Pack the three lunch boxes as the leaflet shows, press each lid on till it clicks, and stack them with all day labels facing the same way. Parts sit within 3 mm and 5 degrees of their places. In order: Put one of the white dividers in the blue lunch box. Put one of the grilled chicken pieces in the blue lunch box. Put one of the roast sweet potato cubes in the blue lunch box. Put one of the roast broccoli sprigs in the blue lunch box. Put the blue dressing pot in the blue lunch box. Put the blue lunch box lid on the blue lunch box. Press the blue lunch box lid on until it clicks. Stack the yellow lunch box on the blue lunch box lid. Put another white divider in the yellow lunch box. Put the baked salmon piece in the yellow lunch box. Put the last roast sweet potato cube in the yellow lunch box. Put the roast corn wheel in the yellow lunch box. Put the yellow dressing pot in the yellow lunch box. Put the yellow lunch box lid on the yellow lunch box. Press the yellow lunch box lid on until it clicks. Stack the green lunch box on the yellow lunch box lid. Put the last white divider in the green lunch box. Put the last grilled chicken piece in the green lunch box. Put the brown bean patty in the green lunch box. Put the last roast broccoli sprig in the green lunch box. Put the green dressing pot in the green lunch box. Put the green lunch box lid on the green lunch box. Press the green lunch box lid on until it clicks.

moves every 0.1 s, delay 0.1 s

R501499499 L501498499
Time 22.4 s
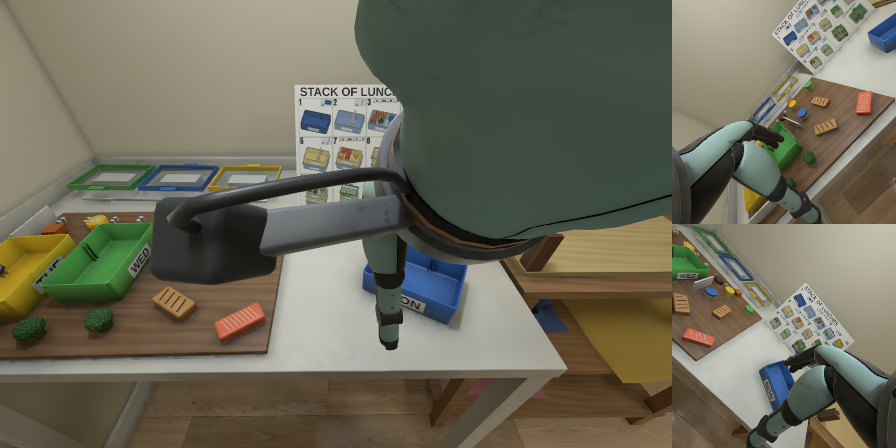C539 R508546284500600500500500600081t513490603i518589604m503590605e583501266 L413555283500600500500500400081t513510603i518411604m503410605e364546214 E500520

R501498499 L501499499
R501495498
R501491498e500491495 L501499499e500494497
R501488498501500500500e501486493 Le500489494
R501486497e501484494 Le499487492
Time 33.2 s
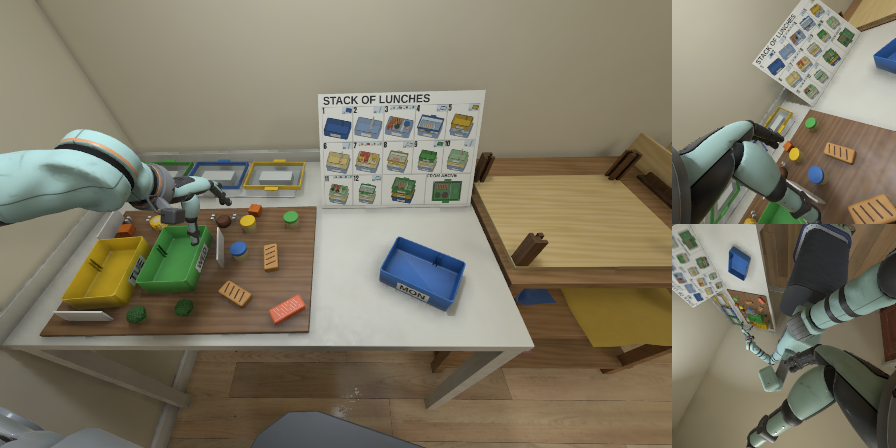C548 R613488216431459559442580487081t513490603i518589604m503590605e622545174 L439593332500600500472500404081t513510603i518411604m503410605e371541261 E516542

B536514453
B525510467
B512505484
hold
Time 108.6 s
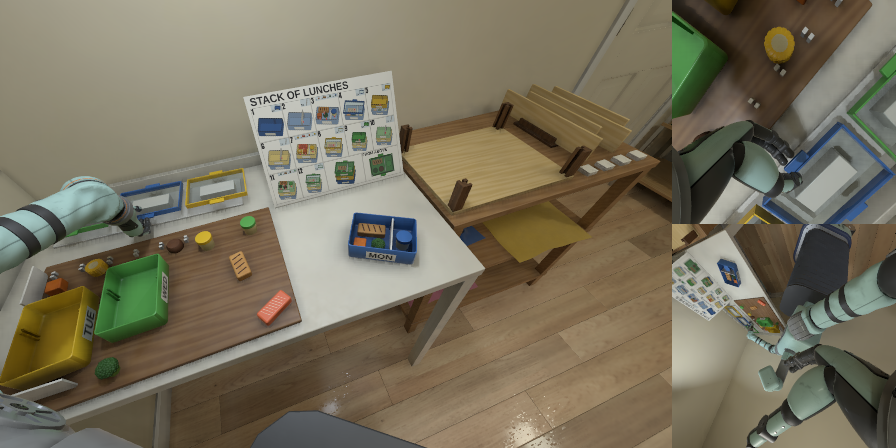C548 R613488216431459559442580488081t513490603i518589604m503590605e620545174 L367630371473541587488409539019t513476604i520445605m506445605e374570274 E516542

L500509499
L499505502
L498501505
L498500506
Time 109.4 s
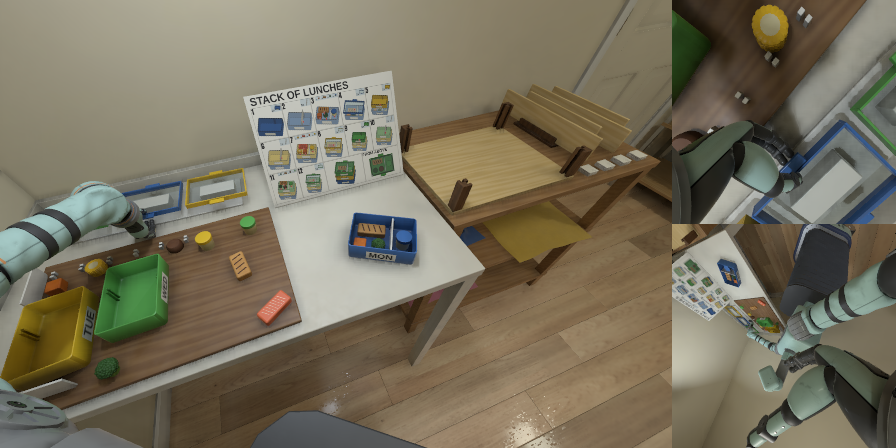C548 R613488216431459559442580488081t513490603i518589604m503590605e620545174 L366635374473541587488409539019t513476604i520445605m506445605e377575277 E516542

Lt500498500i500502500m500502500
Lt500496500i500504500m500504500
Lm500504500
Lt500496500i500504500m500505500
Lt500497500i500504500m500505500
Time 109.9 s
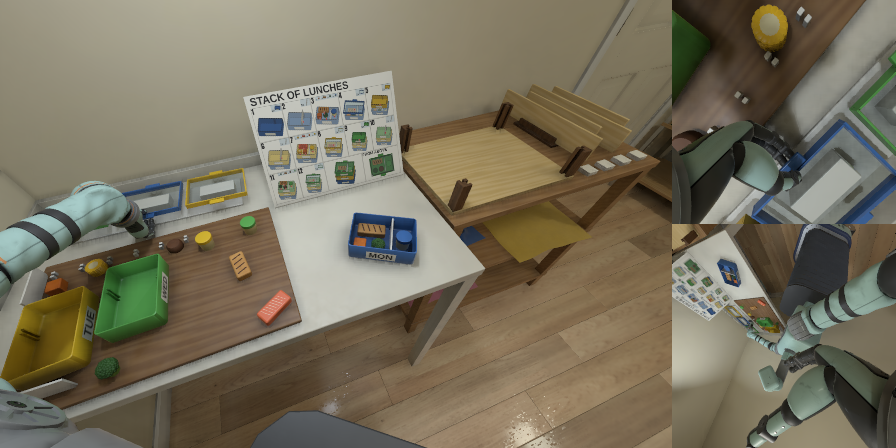C548 R613488216431459559442580488081t513490603i518589604m503590605e620545174 L366635374473541587488409539013t513473604i520448605m506448605e377575277 E516542

Lt500497500i500504500m500505500
Lt500496500i500504500m500505500
Lt500501500i500504500m500503500
Li500505500m500499500
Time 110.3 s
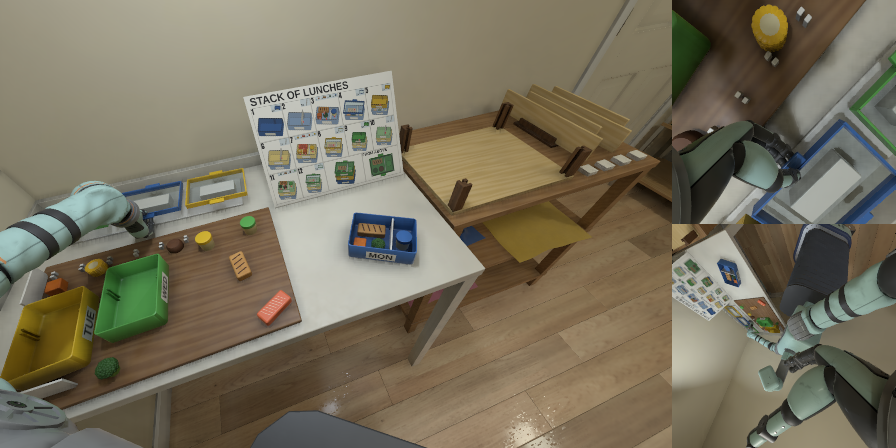C548 R613488216431459559442580488081t513490603i518589604m503590605e620545174 L366635374473541587488409539006t513471605i520452605m506453605e377575277 E516542

Lt500495499i500501500m499503499
Lt501485495i499504498m499507497
Lt502477491i498507496m499511495
Lt503478490i497510495m499511494
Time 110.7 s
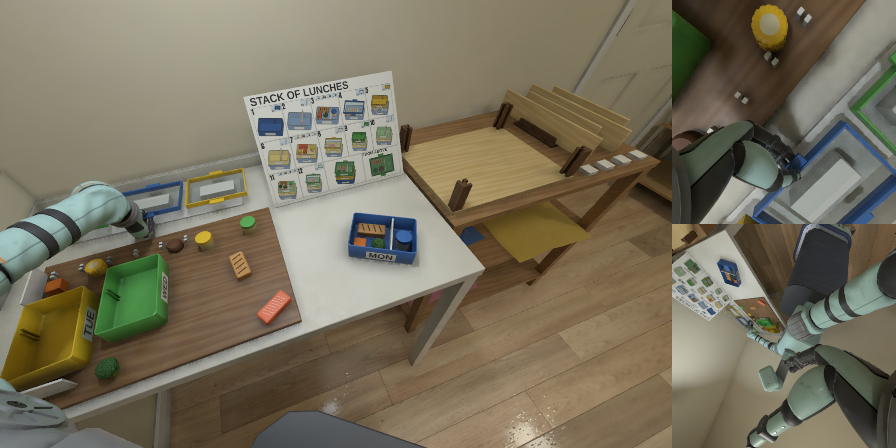C548 R613488216431459559442580488081t513490603i518589604m503590605e620545174 L366635374473541587488409539003t513470604i520454605m505454605e377575277 E516542

Lt502480491m499511493
Lt502481492
hold
Lm498511494
hold
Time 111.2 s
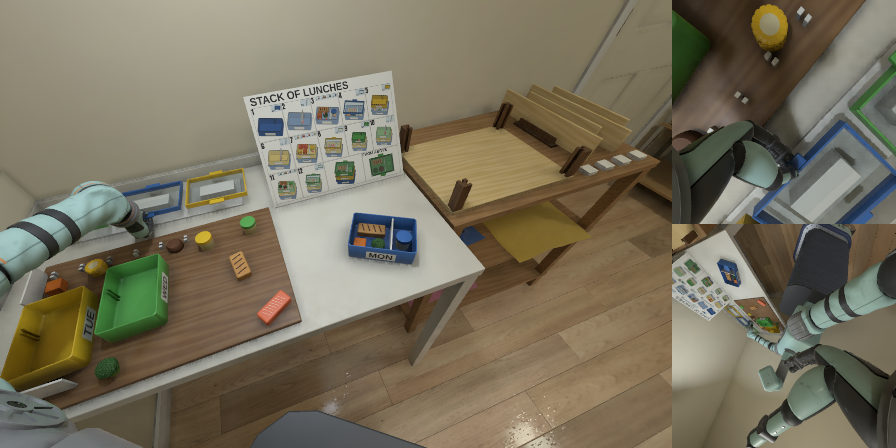C548 R613488216431459559442580488081t513490603i518589604m503590605e620545174 L366635375473541587488409539000t513467604i519455605m506455605e377575277 E516542

hold
L499499499
hold
hold
L500492499504500501500
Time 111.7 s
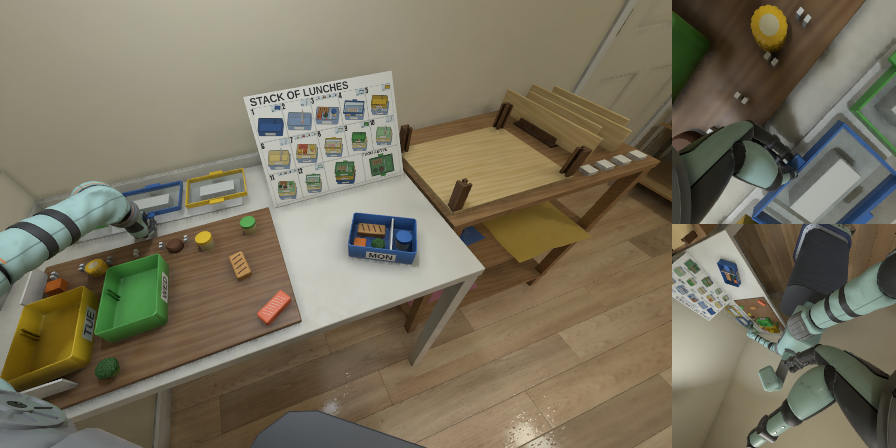C548 R613488216431459559442580488081t513490603i518589604m503590605e620545174 L366635374473541587488409539000t511467603i518455605m502455605e377575277 E516542

L500485499507500502500
L499480498511499503500
L499479498515499505500
L500478498517500505500e492499482
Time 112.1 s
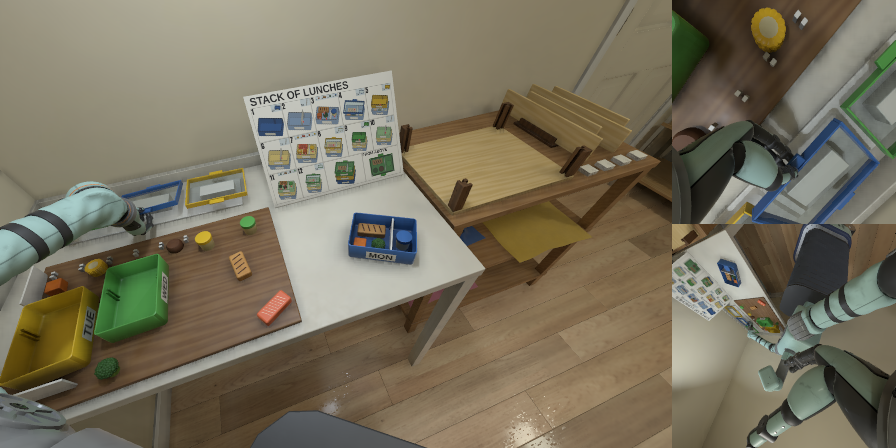C548 R613488216431459559442580488081t513490603i518589604m503590605e620545174 L366630374471531591491405529000t512468604i518455605m502456604e374572273 E516542

L501479498517501505500
L501480499517501505500t501479491m502507496
L504481499517500505500
L519483495511502504500
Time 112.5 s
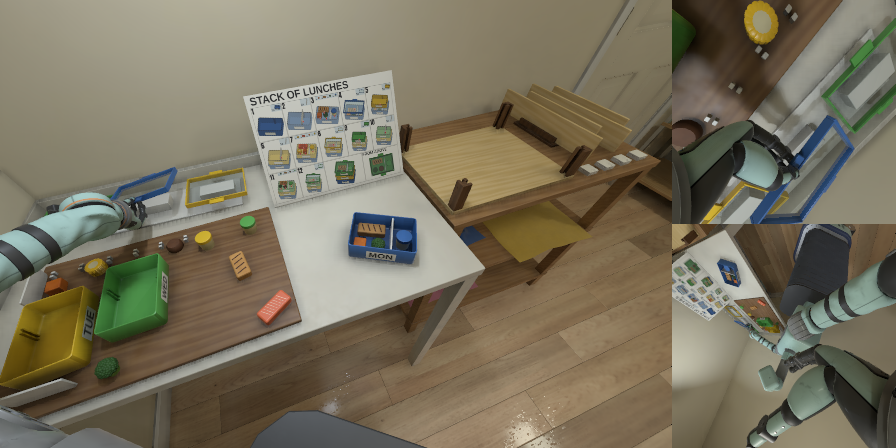C548 R613488216431459559442580488081t513490603i518589604m503590605e620545174 L366620374470505595498400505000t513468604i518455604m503458604e371573266 E516542

L535485490505504502500
L545491488502504500500e502512493
L550498488500504500500e505518496
L551501488500505500500
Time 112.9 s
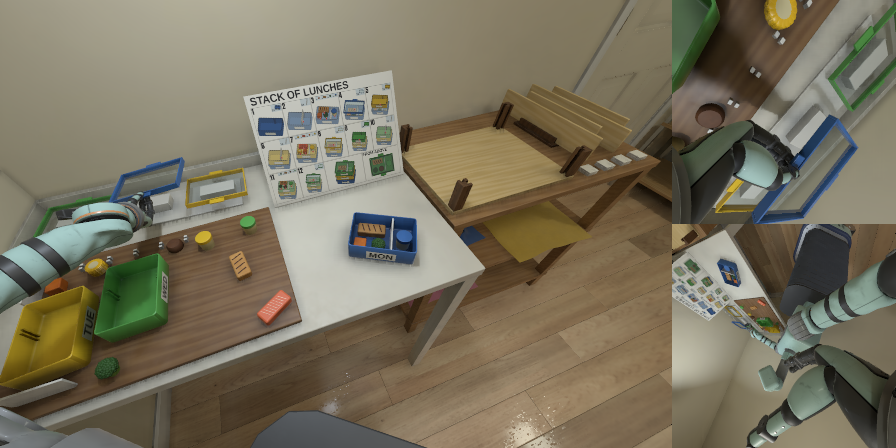C548 R613488216431459559442580488081t513490603i518589604m503590605e620545174 L380614371474495596501400495000t513468604i518455604m505457604e371578261 E516542

L551502487500505500500
L551502488500505500500
L550502488500505500500e512523505
L550501488501505500500e515525506
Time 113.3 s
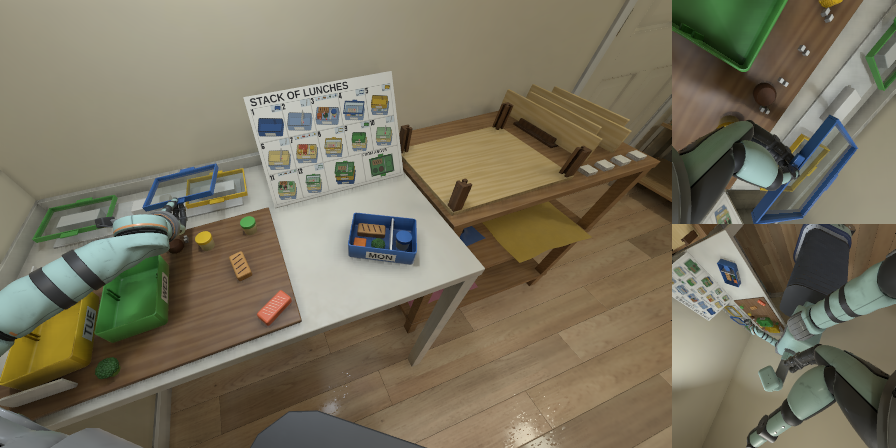C548 R613488216431459559442580488081t513490603i518589604m503590605e620545174 L402616366481495598501400495000t513468604i518455604m505457604e375586262 E516542

L551501488501505499500e517525508
L551501487500505500500t500479490m499508496e519525509
L550501487500505500500e522525510
L549501488500505500500i500508497e524524511
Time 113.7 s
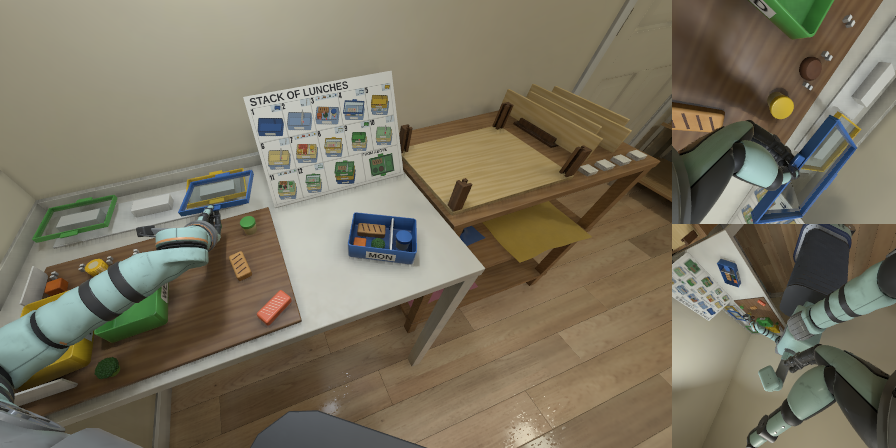C548 R613488216431459559442580488081t513490603i518589604m503590605e620545174 L425617360488495599501400495000t513468604i518455604m505457604e382597266 E516542

L550502488500505500500e527525511
L550501488500505500500e530524510
L550501488500505499500e532523510
L550501487500505499500
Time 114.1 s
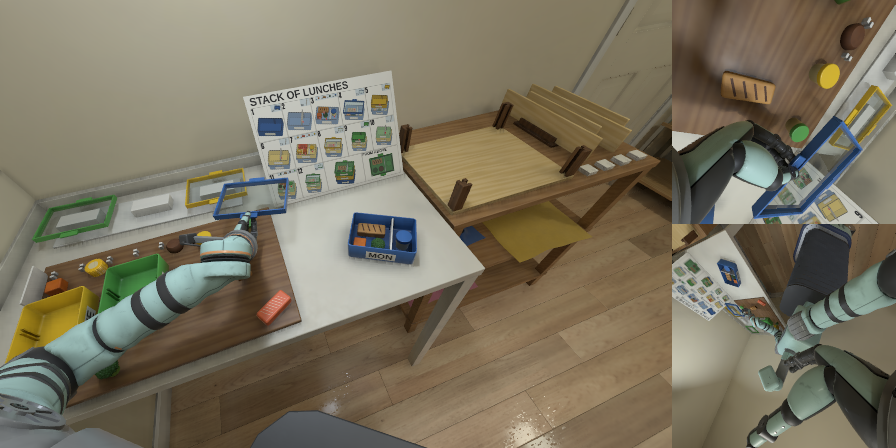C548 R613488216431459559442580488081t513490603i518589604m503590605e619545174 L448618355495495600501400495000t513468604i520456604m505456604e394608270 E516542

L550502487500505500500i498506498
L549501488501505500500
L549501487500505500500
L549501487500505499500
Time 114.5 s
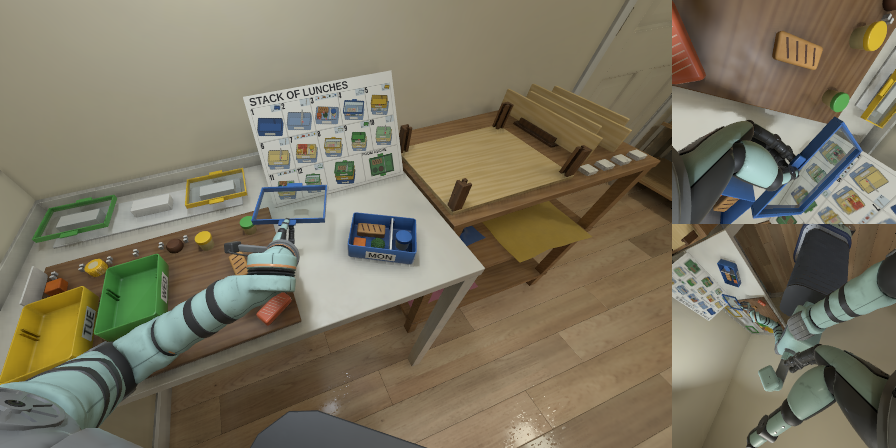C548 R613488216431459559442580488081t513490603i518589604m503590605e619545174 L470619350502495600500400495000t513468604i520456605m505456604e410617275 E516542

L549501487500505499500
L549501488500505500500
L549501488500505500500
L549502487500505500500
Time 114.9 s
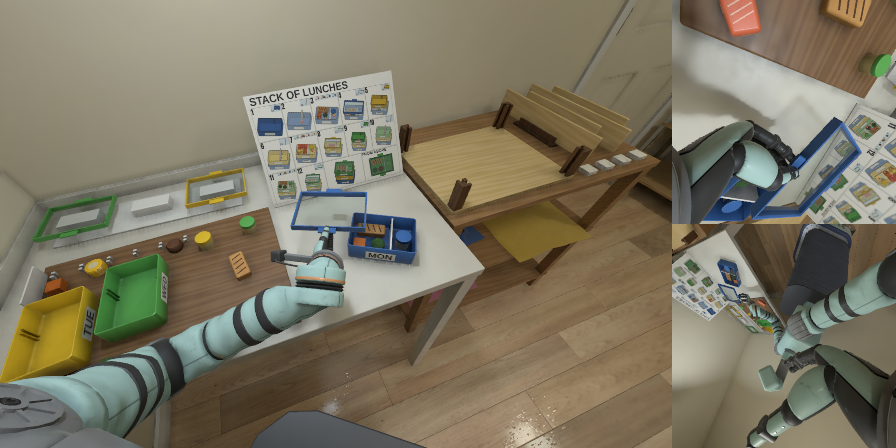C548 R613488216431459559442580488081t513490603i518589604m503590605e619545174 L492620345509495599500400495000t513468604i520455605m505456604e427621277 E516542

L547502488500505500500
L541503489500505499500
L532505491500504499500
L520507494
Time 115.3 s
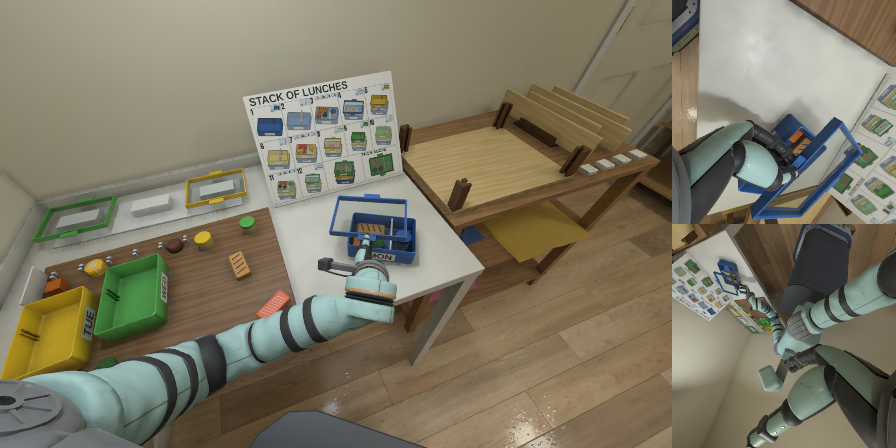C548 R613488216431459559441580488081t513490603i518589604m503590605e619545174 L513622340515495599499400495000t512468604i520455605m505456604e442622279 E516542

L510509497500502500500
L503506498
hold
hold
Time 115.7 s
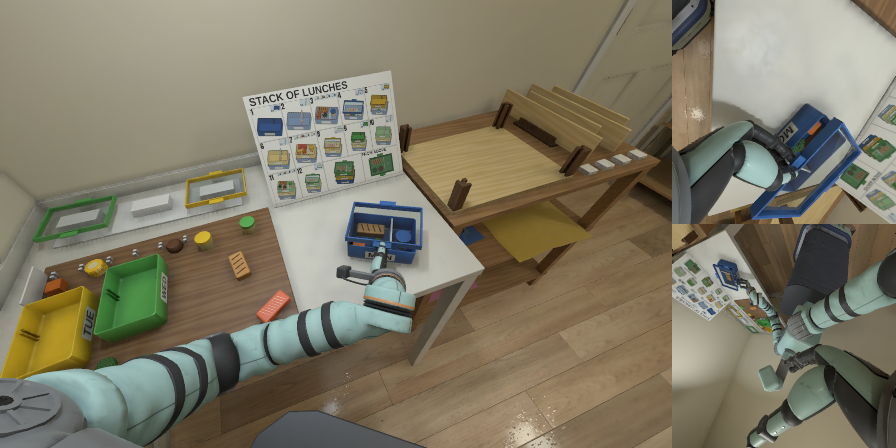C548 R613488216431459559442580488081t513490603i518589604m503590605e619545174 L520626338518495598499400495000t512468604i520455605m505456604e446622279 E516542

L499498500
hold
hold
L499503499503499501500
L499508498505498502500
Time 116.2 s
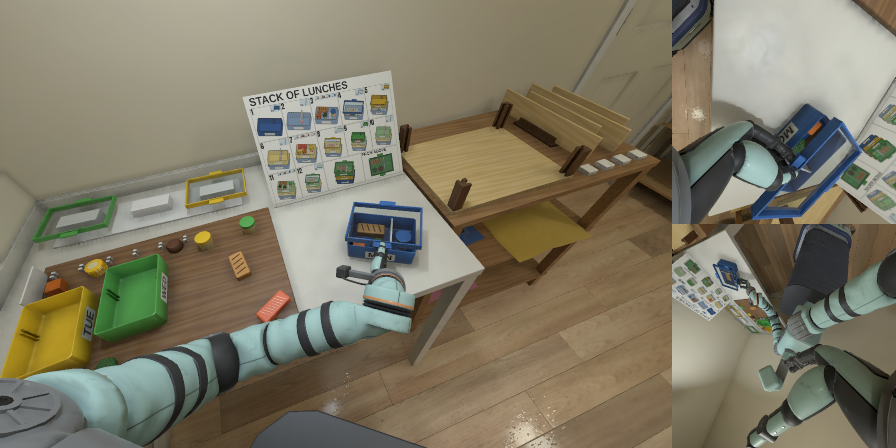C548 R613488216431459559441580488081t513490603i518589604m503590605e619545174 L520626338518495598499400495000t512468604i520455605m505456604e446622279 E516542

L499509497506497502500
L499507497505498502500
L499507498503499501500
L498507499
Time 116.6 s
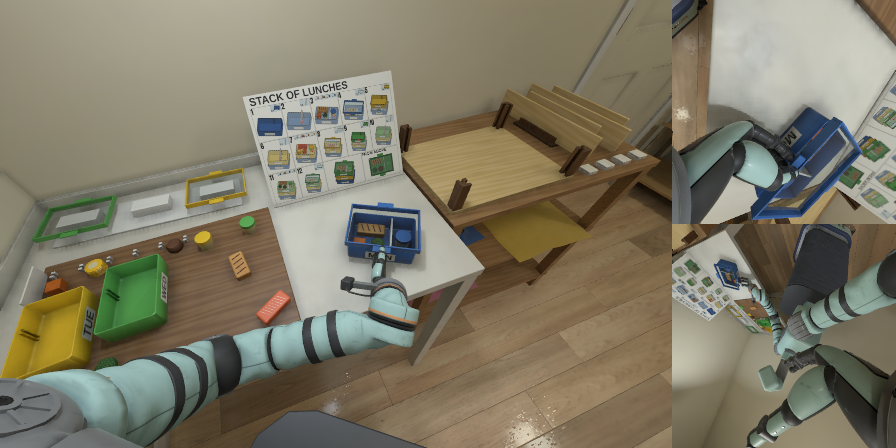C548 R613488216431459559442580488081t513490603i518589604m503590605e619545174 L520629337515488598503401487000t513468604i520455605m505456604e446622279 E516542

L498504500
L499500501
L500498501498500500500
L500497501496500501500
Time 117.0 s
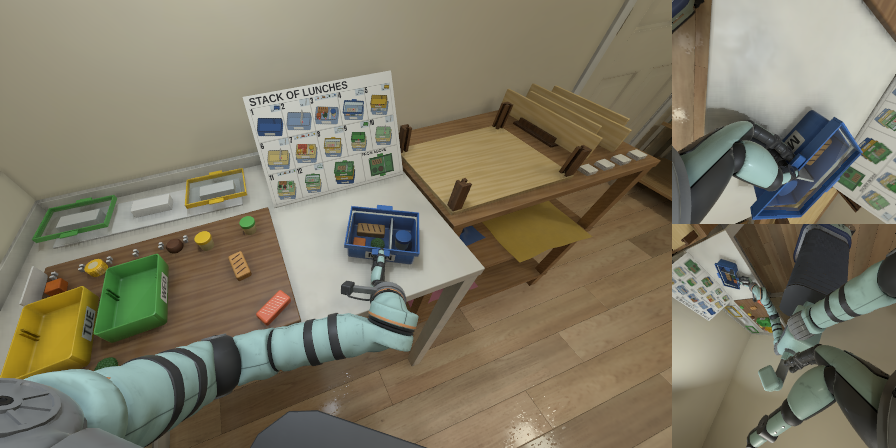C548 R613488216431459559442580488081t513490603i518589604m503590605e619545174 L519632338515487598503401486000t513468604i520455605m505456604e446622279 E516542

L499497500496500501500
L499498500496500500500
hold
hold
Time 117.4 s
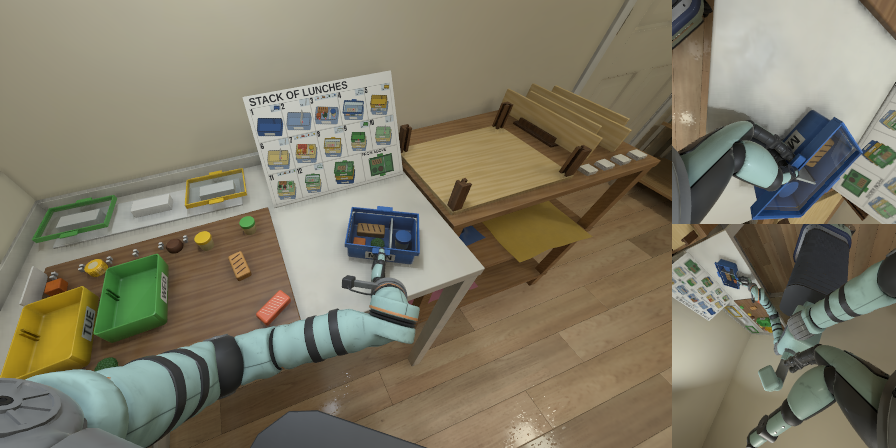C548 R613488216431459559441580488081t513490603i518589604m503590605e619545174 L520632338515493599504400492000t513468604i520455605m505456604e447622278 E516542

hold
hold
Lt499484493i499506497m500506497
Lt500494498i500502499m500502499
Lt500501500i500499500m500499500
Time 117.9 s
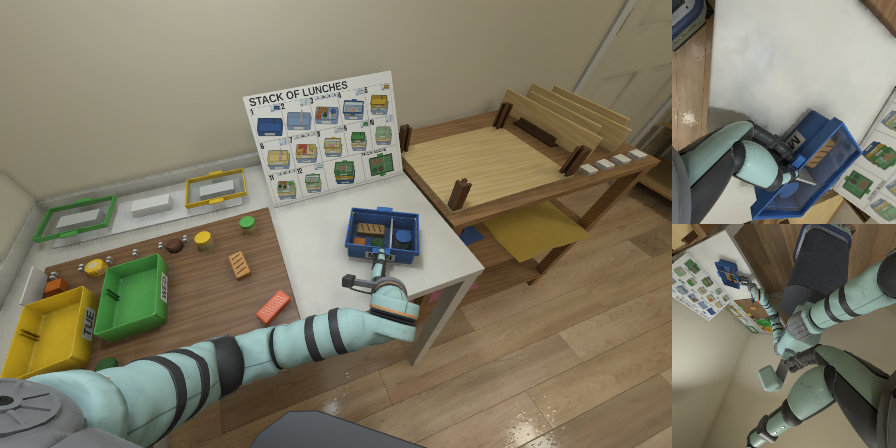C548 R613488216431459559442580488081t513490603i518589604m503590605e619545174 L520632338515494599504400493000t512468604i520455605m505456604e447622278 E516542

Lt500501500i500498500
Lt500501500i500498500m500498500
Lt500502500i500497500m500498500
Lt500504499i500494500m500493500
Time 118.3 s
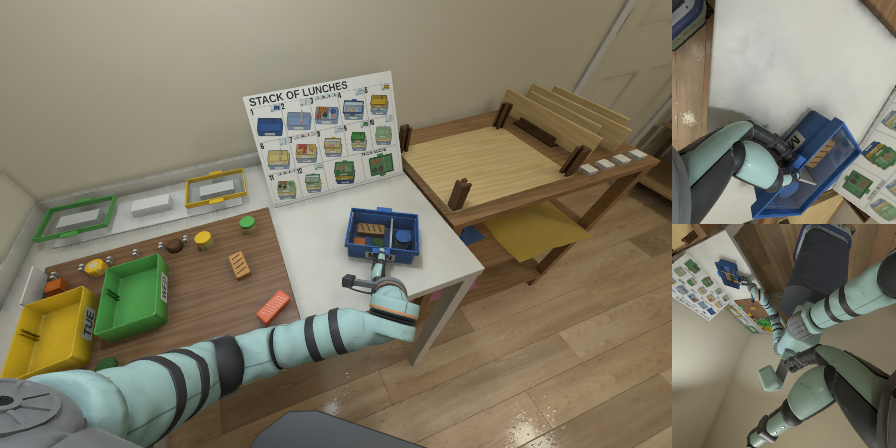C548 R613488216431459559442580488081t513490603i518589604m503590605e619545174 L520632338515493599504400493004t513471604i520454605m505455605e447622278 E516542

Lt500504500
hold
Li500498501m500497501
L498498498
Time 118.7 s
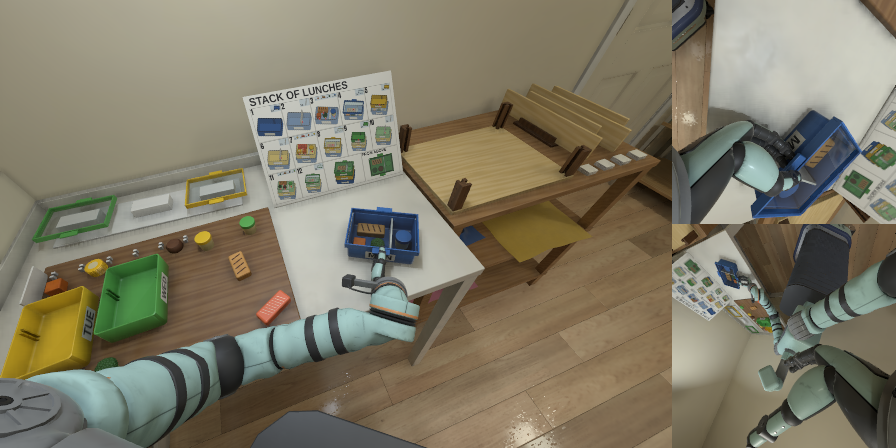C548 R613488216431459559442580488081t513490603i518589604m503590605e619545174 L520632338515493599504400493013t513474604i520448605m505448604e447622278 E516542

L497496489
L496492481
L497482484499500500500
L499473494497500500500t500497500i500503500m500503500
